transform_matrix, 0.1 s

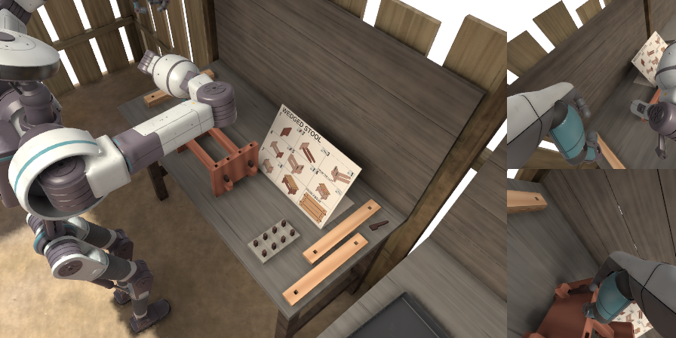R 612 178 193, -1 -45 -89, 100 -2 0, 15, tips 21 33 153, 23 83 155, 9 54 92. L 606 399 512, 0 0 -100, -91 42 0, 19, tips 24 -31 133, 26 -86 135, 8 -54 93. Base. Camera 49 -942 1323, 38 48 -79, 78 -62 0
right matrix: 0.016 1.000 -0.005 0.612 0.892 -0.017 -0.452 0.178 -0.452 0.002 -0.892 0.193; gripper: 0.015; thumb: 0.021 0.033 0.153; index: 0.023 0.083 0.155; middle: 0.009 0.054 0.092
left matrix: -0.425 -0.905 0.000 0.606 -0.905 0.425 0.001 0.399 -0.001 0.000 -1.000 0.512; gripper: 0.019; thumb: 0.024 -0.031 0.133; index: 0.026 -0.086 0.135; middle: 0.008 -0.054 0.093
base: 0.000 0.000 0.000

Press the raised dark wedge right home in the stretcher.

right matrix: 0.016 1.000 -0.005 0.612 0.892 -0.017 -0.452 0.178 -0.452 0.003 -0.892 0.192
left matrix: -0.425 -0.905 0.000 0.606 -0.905 0.425 0.001 0.399 -0.001 0.001 -1.000 0.512; thumb: 0.024 -0.030 0.133; middle: 0.008 -0.054 0.092
